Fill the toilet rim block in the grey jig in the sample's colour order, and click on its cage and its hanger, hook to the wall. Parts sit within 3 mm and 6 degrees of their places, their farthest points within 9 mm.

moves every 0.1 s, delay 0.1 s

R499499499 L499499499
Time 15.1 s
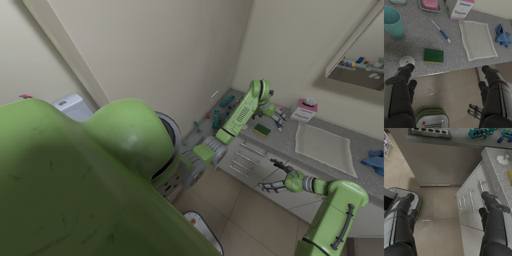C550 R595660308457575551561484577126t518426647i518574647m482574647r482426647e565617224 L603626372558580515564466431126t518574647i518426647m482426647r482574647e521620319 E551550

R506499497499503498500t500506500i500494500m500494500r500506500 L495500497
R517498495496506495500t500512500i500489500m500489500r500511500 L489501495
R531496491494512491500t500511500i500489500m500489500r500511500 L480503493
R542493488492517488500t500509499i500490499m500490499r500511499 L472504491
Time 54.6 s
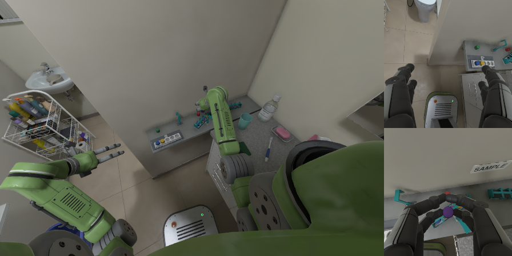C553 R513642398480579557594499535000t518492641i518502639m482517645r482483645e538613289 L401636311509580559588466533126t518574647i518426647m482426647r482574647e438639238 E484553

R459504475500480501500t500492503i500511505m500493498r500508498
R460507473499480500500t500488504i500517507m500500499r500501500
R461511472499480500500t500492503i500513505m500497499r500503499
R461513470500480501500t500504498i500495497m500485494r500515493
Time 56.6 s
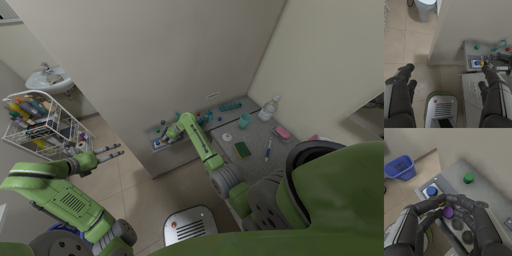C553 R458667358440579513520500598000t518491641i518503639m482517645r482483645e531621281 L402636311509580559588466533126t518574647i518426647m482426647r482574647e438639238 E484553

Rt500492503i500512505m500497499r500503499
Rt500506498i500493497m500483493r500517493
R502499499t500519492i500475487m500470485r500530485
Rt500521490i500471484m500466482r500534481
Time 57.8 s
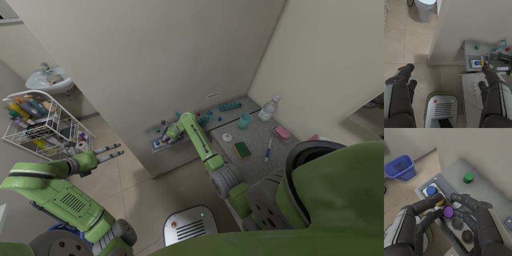C553 R458667358440579513521500598013t518484644i518512643m482518646r482482646e531621281 L402636311509580559588466533126t518574647i518426647m482426647r482574647e438639238 E484553

R501496500500501500500m500513501
R501494500500503501500t500495500
R500490500501506501500i500503500m500503500
R499487501502511502500t500501500i500501500
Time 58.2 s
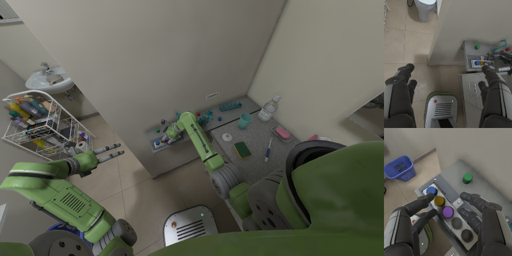C553 R458665358440579514522500597050t518466647i518532647m482532647r482468647e531620281 L402636311509580559588466533126t518574647i518426647m482426647r482574647e438639238 E484553

R496484503502515502500
R493486506502518503500
R490489509502519503500
R487496511502519503500e494504497
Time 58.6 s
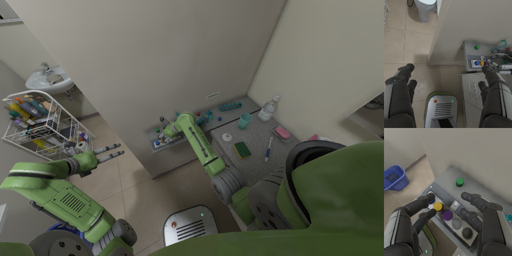C553 R456660360442577527541499591050t518467647i518533647m482533647r482467647e531620277 L401636311509580559588466533126t518574647i518426647m482426647r482574647e438639238 E484553

R484499514503519503500e491506501 Le499500501
R483503516503520503500
R482503517503520503500
R482505517503519503500
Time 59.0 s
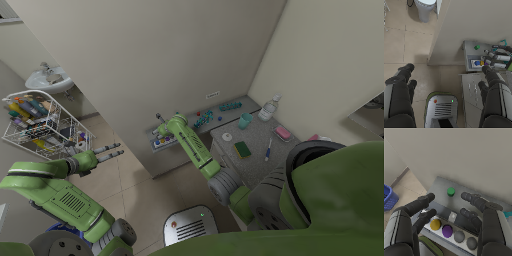C553 R450659366449574544564498577050t518467647i518533647m482533647r482467647e528621277 L401635311509580559588466533126t518574647i518426647m482426647r482574647e438639238 E484553

R483506518503518503500
R485507517503518503500
R488507515502516503500
R493505511502511502500
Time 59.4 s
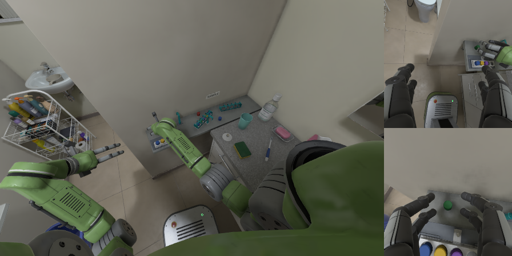C553 R444661373458571557580499560050t518467647i518533647m482533647r482467647e521621281 L402635311509580559588466533126t518574647i518426647m482426647r482574647e438639238 E484553

R497503506501507501500
R500501502
hold
hold
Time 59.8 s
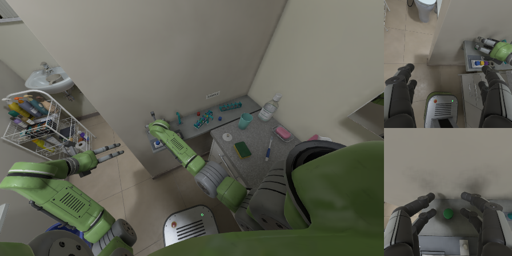C553 R441663378465569564588500548050t518467647i518533647m482533647r482467647e517621283 L402635311509580559588466533126t518574647i518426647m482426647r482574647e438639238 E484553

hold
hold
R501507499501500500500t500504500i500495500m500496500r500504500e500497500 Le503495498
R501514499t500510500i500489500m500490500r500510500
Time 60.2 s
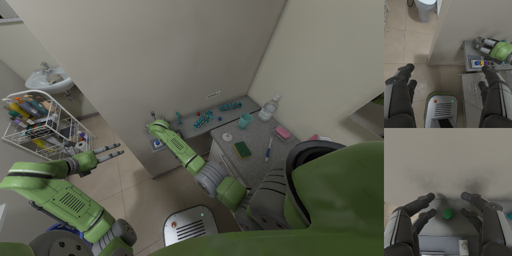C553 R441663378465568564588500548050t518467647i518533647m482533647r482467647e517621283 L402635311509580559588466533126t518574647i518426647m482426647r482574647e438639238 E484553

R501514498t500512500i500488500m500488500r500512500
R501509499t500512500i500488500m500488500r500512500
Rt500504499i500493498m500494499r500506499
Rt500512496i500481493m500482494r500518494
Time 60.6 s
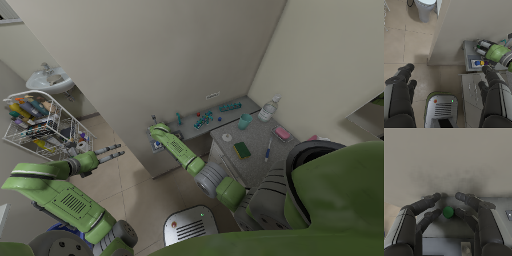C553 R441670378465568565588500547024t518481647i518520647m482520647r482480647e517622283 L402637311509580559588466533126t518574647i518426647m482426647r482574647e439639237 E484553

Rt500502500i500498500m500497500r500503500
Rt500508498i500489497m500487496r500513496
Rt500513495i500483492m500475489r500525489
Rt500497501i500505502m500499500r500501500
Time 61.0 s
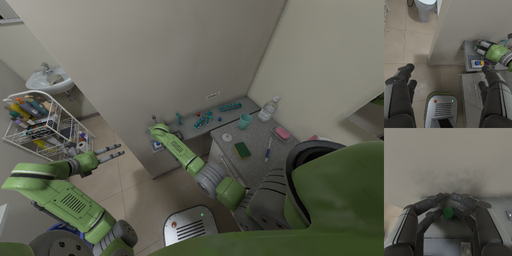C553 R441670378465568565588500547006t518488645i518510644m482518646r482482646e517622283 L402637311509580559588466533126t518574647i518426647m482426647r482574647e439639237 E484553

Rt500492503
hold
R501494499m500498500r500502500
R501488499
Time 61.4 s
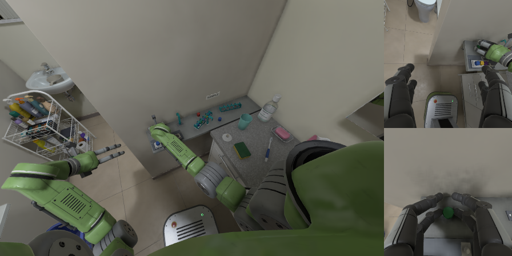C553 R441670378465568565588500548016t518484646i518516646m482519647r482481647e517622283 L402637311509580559588466533126t518574647i518426647m482426647r482574647e439639237 E484553

R501482499m500497500r500503500
R502482499
R501487499m500496499
Rr500504499
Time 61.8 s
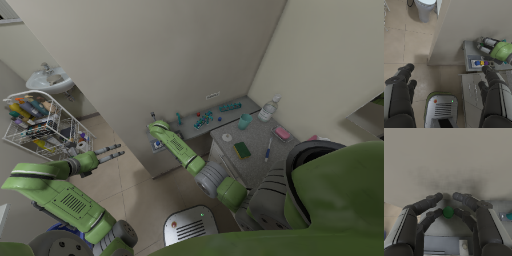C553 R441664378465568565588500548018t518483646i518517647m482519647r482481647e518621283 L402637311509580559588466533126t518574647i518426647m482426647r482574647e439639237 E484553

hold
hold
R504499498500498500500m500496498r500505498
R507498496500494500500m500495498
R513497493500490501500
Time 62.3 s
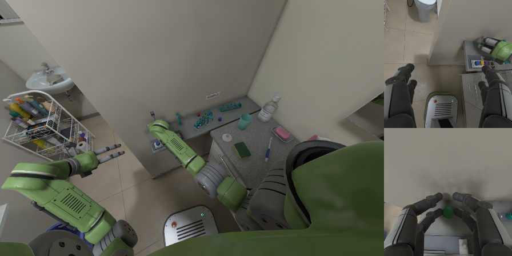C553 R441663377465568564588499548018t518483646i518517647m482518647r482482647e518620282 L402637311509580559588466533126t518574647i518426647m482426647r482574647e439639237 E484553

R518498490500486500500r500505498
R521497489500483500500
R522497488500481500500m500494498
R522497488500481500500r500506498
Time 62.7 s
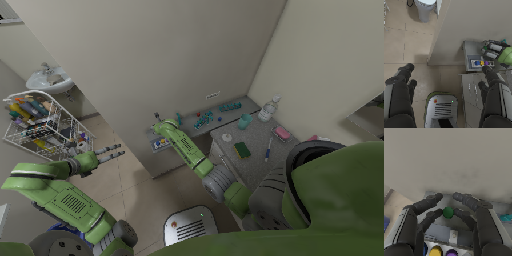C553 R446662374456568558579499561018t518483646i518517647m482518647r482482647e525622279 L402637311509580559588466533126t518574647i518426647m482426647r482574647e439639237 E484553

R522497488500481500500
R521497488500480500500
R521497487499480500500
R521497488500481500500m500493498
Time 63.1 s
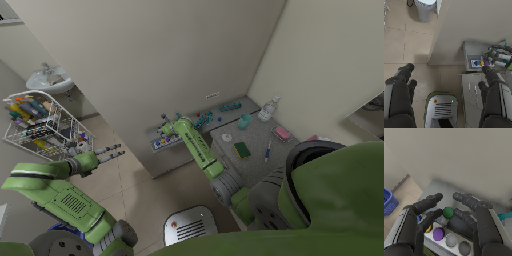C553 R455661369440568542557499582018t518483646i518517647m482518647r482482647e532623276 L401637311509580559588466533126t518574647i518426647m482426647r482574647e439639237 E484553

R520499488500481500500
R518502489500480500500r500507498
R516504491499481500500
R511507494499483500500
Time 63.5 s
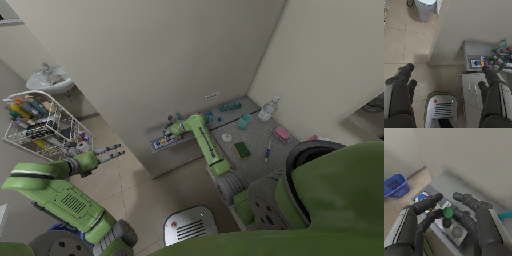C553 R462660364431568525533499594018t518483646i518517647m482518647r482482647e535623277 L401637311509580559588466533126t518574647i518426647m482426647r482574647e439639238 E484553

R507509496500486500500m500493498
R503510497500491500500
R502510498m500492498r500508498
R501509499
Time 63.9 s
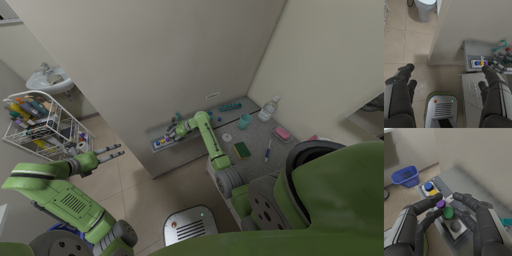C553 R465663361427568511515499599018t518483646i518517647m482518647r482482647e535623281 L401637311509580559588466533126t518574647i518426647m482426647r482574647e439639237 E484553

R501508499
R501505499
R501503499
Rr500509497
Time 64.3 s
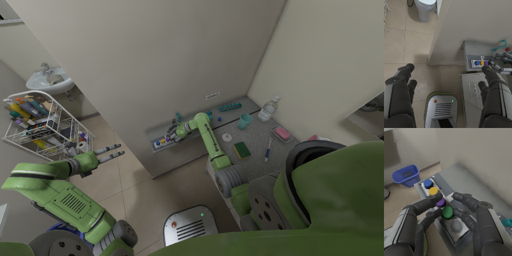C553 R466667361427568510513500599018t518483646i518517647m482517647r482481647e535624282 L402637311509580559588466533126t518574647i518426647m482426647r482574647e439639238 E484553

hold
Rr500510497
hold
Rt500496500i500504500m500496498r500506497
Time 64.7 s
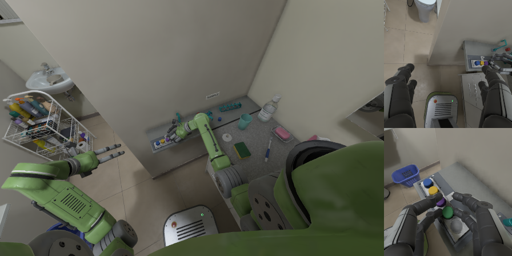C553 R466668361427568510513500599018t518483646i518517647m482517647r482482647e535624281 L402637311509580559588466533126t518574647i518426647m482426647r482574647e439639237 E484553

Rt500491500i500509500m500502498r500500498
R501498500t500486500i500514500m500510498r500492498
Rt500488500i500513500m500513498r500488498
R501496500m500513500r500487500
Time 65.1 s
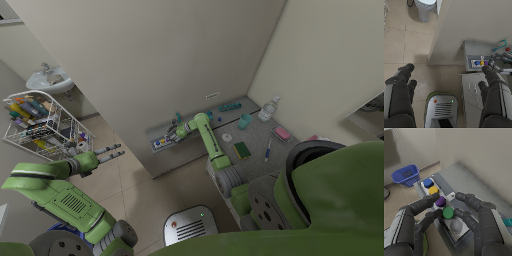C553 R466667361427568510514500599029t518477646i518522647m482519646r482481646e535624282 L402637311509580559588466533126t518574647i518426647m482426647r482574647e439639237 E484553

R503491500500502500500m500508501r500491501
R507484503500505500500
R519477510500509500500r500498501
R531473518500511500500
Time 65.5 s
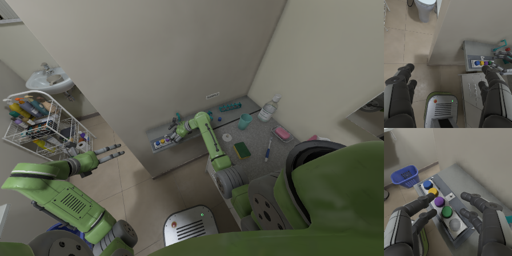C553 R467664362428568512517500599049t518467646i518533647m482533646r482468646e536623281 L402637311509580559588466533126t518574647i518426647m482426647r482574647e439639237 E484553

R540473524500513500500
R544476527499514500500
R546477529499514499500
R545477529500513499500
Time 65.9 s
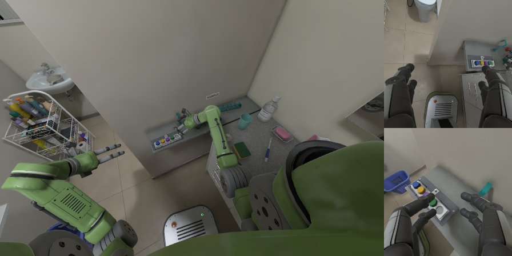C553 R482654372431568524534500594050t518467646i518533647m482533646r482467646e539620281 L401637311509580559588466533126t518574647i518426647m482426647r482574647e439639238 E484553

R545477528500513499500
R545477528500514499500
R546478528500514499500
R547482527500515499500
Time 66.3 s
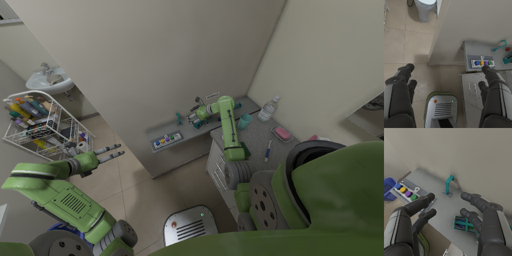C553 R500644384437569537551501586050t518467646i518533647m482533646r482467646e542616285 L401637311509580559588466533126t518574647i518426647m482426647r482574647e439639237 E484553

R549489526500516500500
R550496525500517500500
R551507522500517499500
R549516519500518499500
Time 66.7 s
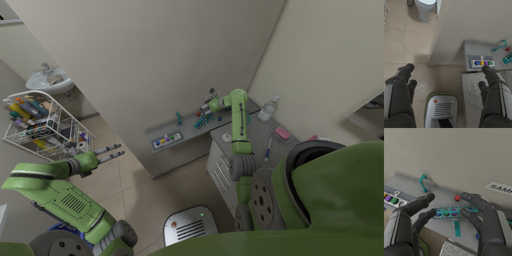C553 R520640396447569549568501573050t518467646i518533647m482533646r482467646e547613290 L401637311509580559588466533126t518574647i518426647m482426647r482574647e439639237 E484553

R545528514500518499500
R541536510501517499500
R534543505501515499500
R527542502500512499500
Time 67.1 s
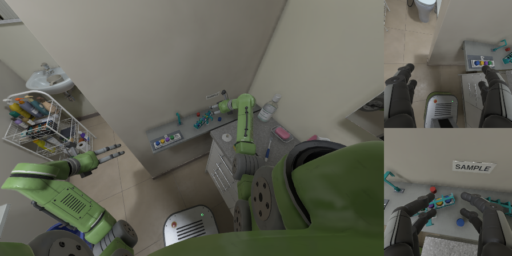C553 R539650403460570560584501555050t518467646i518533647m482533646r482467646e550616290 L401637311509580559588466533126t518574647i518426647m482426647r482574647e439639237 E484553

R517533500500508499500
R509521499
R503511499501502499500
hold
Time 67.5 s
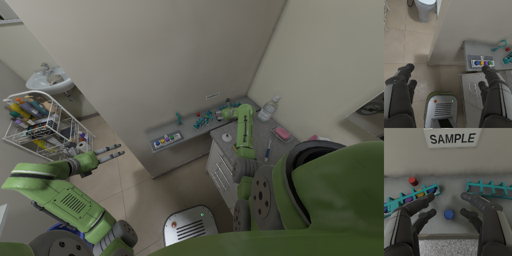C553 R548663404468570564590501545050t518467646i518533647m482533646r482467646e551621289 L401637311509580559588466533126t518574647i518426647m482426647r482574647e439639237 E484553

hold
hold
hold
hold
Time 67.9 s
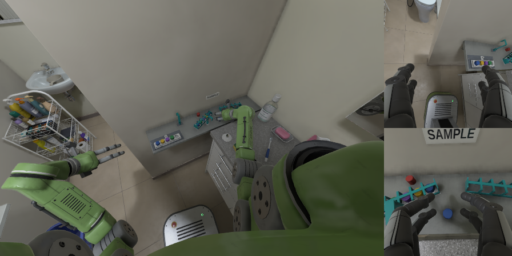C553 R548665404469570565590500544050t518467646i518533647m482533646r482467646e551621288 L401637311509580559588466533126t518574647i518426647m482426647r482574647e439639237 E484553

R499499499
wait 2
R500500498i500499500
R500507498t500506500i500494500m500495500r500506500
R499513498499500500500t500512500i500488500m500489500r500511500
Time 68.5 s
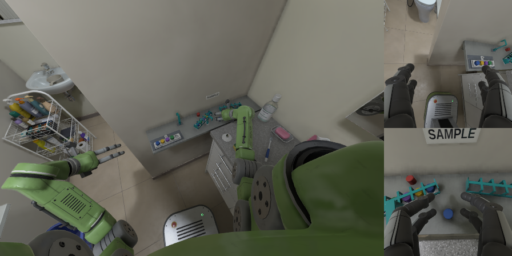C553 R548665404469570565590500544049t518467646i518533647m482533646r482467646e550621288 L401637311509580559588466533126t518574647i518426647m482426647r482574647e439639237 E484553

R499513499t500512500i500488500m500489500r500512500
R500508499t500510500i500489500m500489500r500511500
Rt500505500i500495500m500496500r500505500
Rt500503500i500496500m500496500r500504500
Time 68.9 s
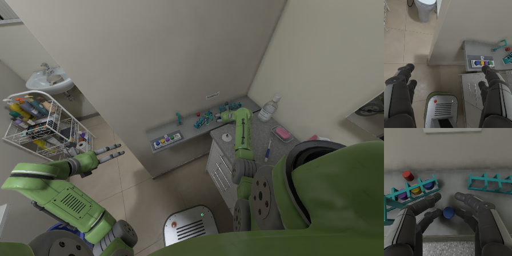C553 R548669404469570564590500544025t518480647i518521647m482522646r482479646e550622288 L401637311509580559588466533126t518574647i518426647m482426647r482574647e439639237 E484553

Rt500502499i500496499r500503499
Rt500508497i500488495m500488496r500512496
Rt500513495i500480492m500481493r500520492
R500500499t500513495i500482492m500479492r500521492
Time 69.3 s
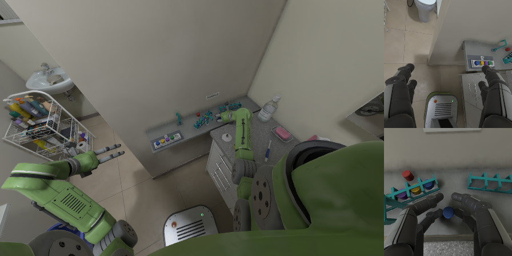C553 R548669404469570564590500544009t518487645i518512644m482518646r482483646e550622288 L401637311509580559588466533126t518574647i518426647m482426647r482574647e439639237 E484553

Rt500494503i500509504m500499501r500500501
R500498499m500499501r500499501
R500494499t500492503
R500488499m500497500
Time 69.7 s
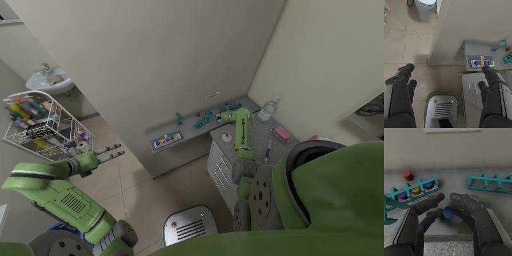C553 R548669404469570564590500544013t518485646i518514646m482519647r482482647e550622288 L401637311509580559588466533126t518574647i518426647m482426647r482574647e439639237 E484553

R500483499
R500481499m500496499r500502500
R500487499
R500494499m500496499r500503499
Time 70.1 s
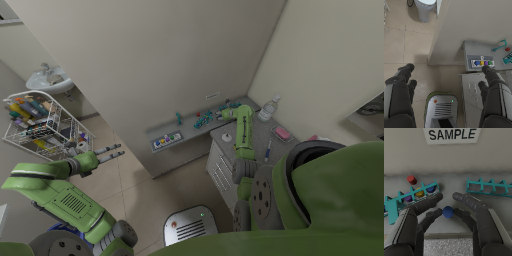C553 R548663404469570564590500543018t518483647i518517647m482518647r482481647e550621288 L401637311509580559588466533126t518574647i518426647m482426647r482574647e439639237 E484553

Rr500504499
hold
Rm500496499r500504499
R499497499r500505498
R494493499500498500500m500496498e499501502
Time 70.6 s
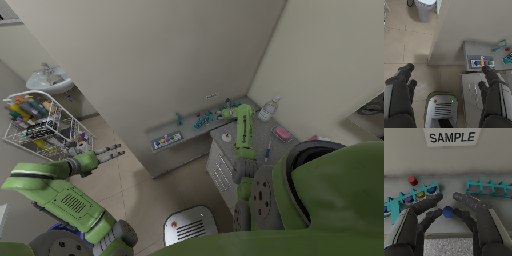C553 R548663404469570564590500544018t518483647i518517647m482518647r482481647e550620288 L401637311509580559588466533126t518574647i518426647m482426647r482574647e439639237 E484553

R487486499500495500500r500505498e499499503
R477476499500492500500m500495498
R468467500500489500500r500505498
R461464498500486501500
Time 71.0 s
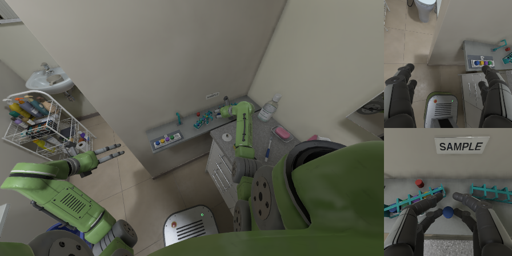C553 R542657404465570562587500549018t518483647i518517647m482518647r482482647e550619289 L401636311509580559588466533126t518574647i518426647m482426647r482574647e438639237 E484553

R457465495500484501500r500506498
R454469491500483500500m500494498r500506499
R452475487500483500500
R451484482500482500500
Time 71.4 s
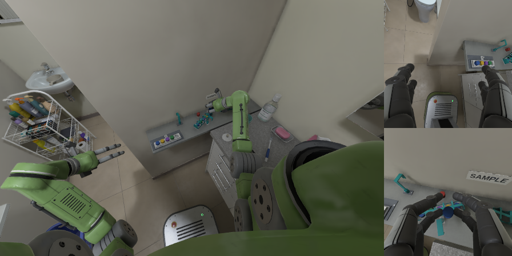C553 R525643402453570553575500566018t518483647i518517647m482518647r482482647e547614293 L401636311509580559588466533126t518574647i518426647m482426647r482574647e439639237 E484553

R452493477500481501500
R453502472500482501500
R455510469500483501500m500493498r500507498
R458517467500484500500
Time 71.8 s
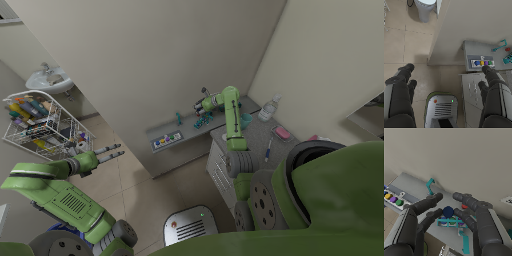C553 R505640393441570540556500583018t518483647i518517647m482518647r482482647e543612292 L401636311509580559588466533126t518574647i518426647m482426647r482574647e439639237 E484553

R461521466500484500500
R463525465499485500500
R464526466499486501500r500507497
R464526466500486501500m500492498
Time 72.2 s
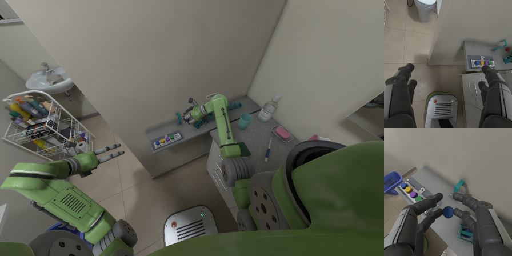C553 R488648379434571526537500593018t518483647i518517647m482518647r482482647e539616287 L402636311509580559588466533126t518574647i518426647m482426647r482574647e439639237 E484553

R467526469500486500500r500508497
R475527475500487500500
R484524484500490501500
R493519492499494501500
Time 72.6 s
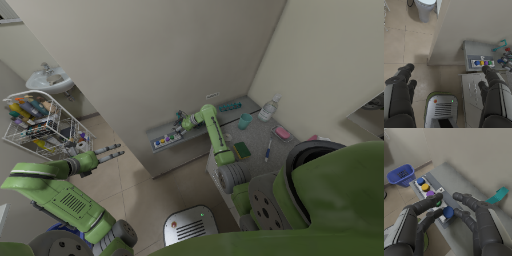C553 R475659367430570514519500598018t518483647i518517647m482518647r482482647e537620284 L402636311509580559588466533126t518574647i518426647m482426647r482574647e439639238 E484553

R498513497
R501510499m500491497
R501509499
Rr500508498
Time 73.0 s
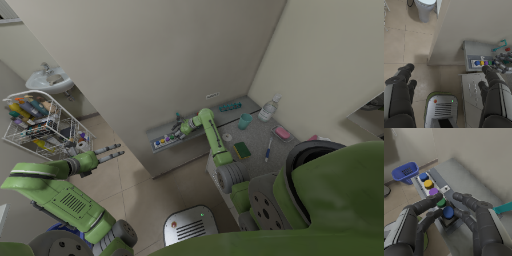C553 R472665365429570509513501599018t518483647i518517647m482518647r482482647e536621284 L401636311509580559588466533126t518574647i518426647m482426647r482574647e439639237 E484553

hold
Rr500509498
Rm500491497r500509497
hold
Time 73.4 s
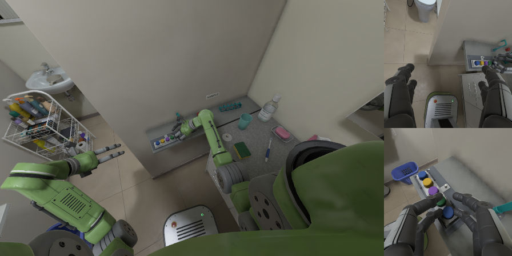C553 R472667365429570509514501599018t518483647i518517647m482518647r482482647e536622284 L402636311509580559588466533126t518574647i518426647m482426647r482574647e439639238 E484553

Rr500509497
R501500499
R502500499m500490497
hold
Rr500510497
Rm500490496
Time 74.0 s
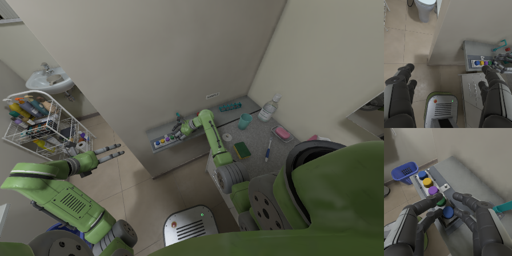C553 R473667365429570509514501599018t518483647i518517647m482518647r482482647e536622284 L402636311509580559588466533126t518574647i518426647m482426647r482574647e439639238 E484553

Rt500499500i500501500m500491496r500509496
R501499499t500493500i500507500m500497497r500503497
Rt500488500i500512500m500504498r500495498
R501498499t500484500i500516500m500512498r500487498
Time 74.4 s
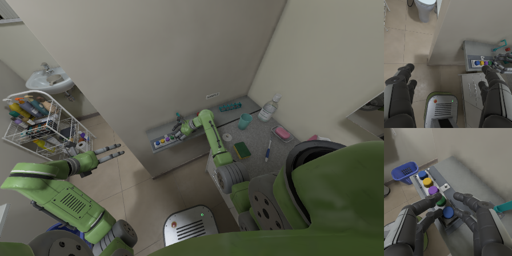C553 R473667365429570509514501599021t518482647i518518647m482518646r482482646e536622284 L402636311509580559588466533126t518574647i518426647m482426647r482574647e439639238 E484553

R500497499t500488500i500513500m500515499r500485499
R502492499501500499500m500514501r500487501
R505486499501499498500m500508502
R518481498501498495500
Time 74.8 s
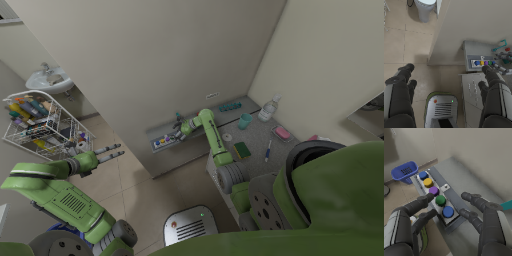C553 R473666365430570509514500599052t518466647i518534647m482531645r482469645e536621284 L401636311509580559588466533126t518574647i518426647m482426647r482574647e439639237 E484553

R534479496500498493500r500499501
R548479494500497492500
R554482493500497492500
R557484493500497492500e511492497
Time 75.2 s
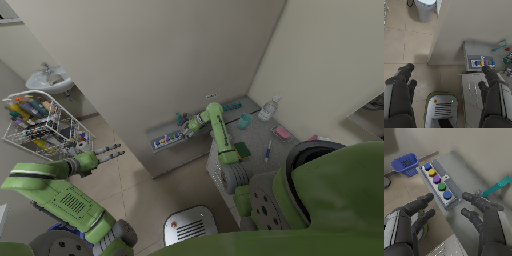C553 R488657363436577508510498599054t518465647i518535647m482535646r482465646e539618283 L402636311509580559588466533126t518574647i518426647m482426647r482574647e439639237 E484553

R558485493500497491500e511492498
R556487494500497491500e510491500
R553489494500497491500e509494502
R542496495500497493500e507499502
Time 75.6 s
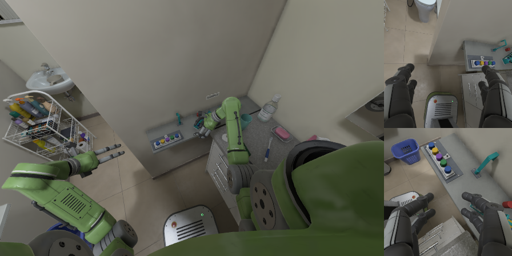C553 R511653361445584507506496600054t518465647i518535647m482535646r482465647e543615281 L401637311509580559588466533126t518574647i518426647m482426647r482574647e439639237 E484553

R527504496500498494500e504502502
R513506497e501502501
hold
hold
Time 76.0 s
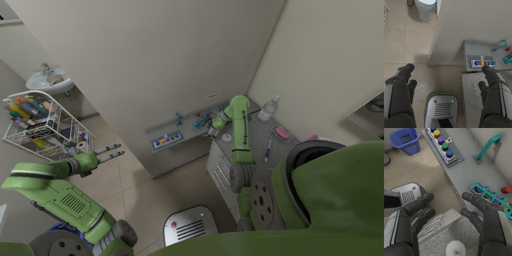C553 R520653360451587505504496600054t518465647i518535647m482535646r482465647e545615281 L401636311509580559588466533126t518574647i518426647m482426647r482574647e439639237 E484553

R500500499
hold
B505499503
B516498511
B529496520
B540495527
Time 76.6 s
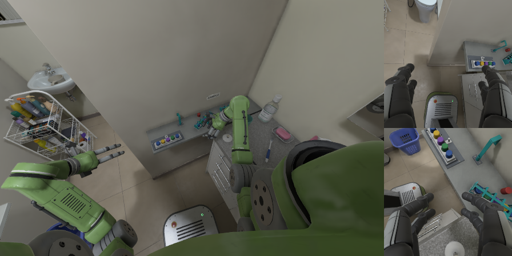C553 R520653361451587506504495600054t518465647i518535647m482535646r482465647e545615283 L401636312509580560588466533126t518574647i518426647m482426647r482574647e438639240 E484553

B546494531
B546494530
B539494526
B527496518
